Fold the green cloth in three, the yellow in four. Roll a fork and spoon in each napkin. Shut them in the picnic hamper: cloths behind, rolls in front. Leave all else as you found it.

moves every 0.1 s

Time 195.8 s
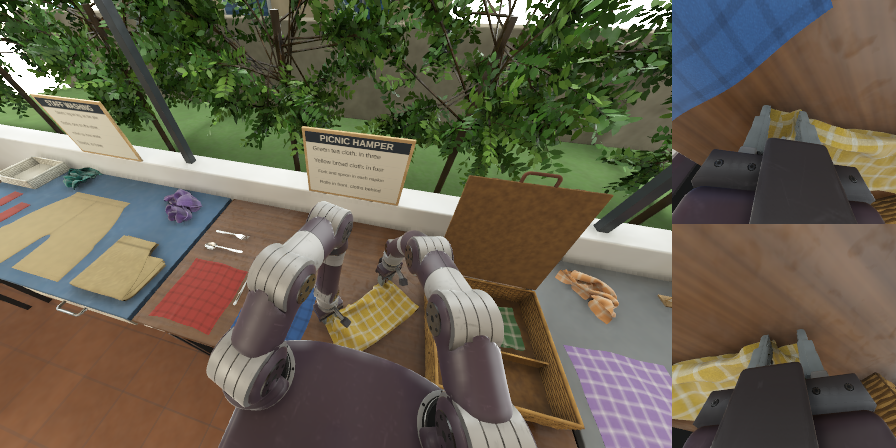C548 R553719366500600499584501553037e553608323 L493720327501600501585499553038e497593334 E515548

hold
hold
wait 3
R500499500 L499501499500500501503
R499498500 L499499499
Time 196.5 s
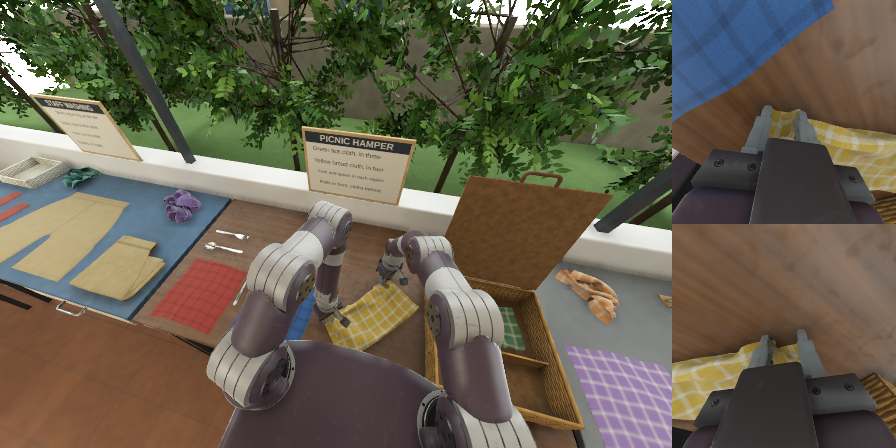C548 R554719366500600499585501553037e553608323 L493720327501600501585499553035e496593334 E515548

R500497500 L498498499
R502497501 L496498498
R506497503 L493498495500500501503
R509498505 L490499493
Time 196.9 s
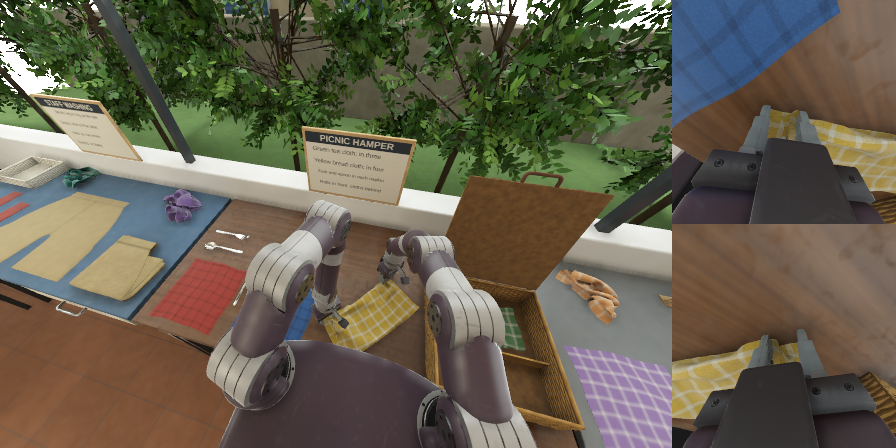C548 R555718367500600499584500553037e554608322 L491720326500600500585500553038e496593333 E515548

R510499506 L489500492500500500497
R509500505 L489500492
R508500504 L490499493
R508497504 L490498494
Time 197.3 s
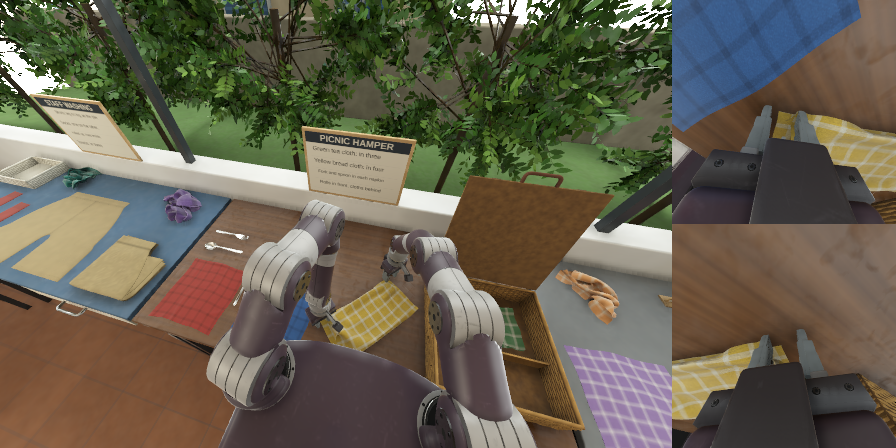C548 R559718369500600499585500553037e556610323 L486720323500600500585500553035e493593335 E515548

R506492503 L492493495
R504486502 L494486495
R502479500 L497480497500500500503
R499474499 L500475499
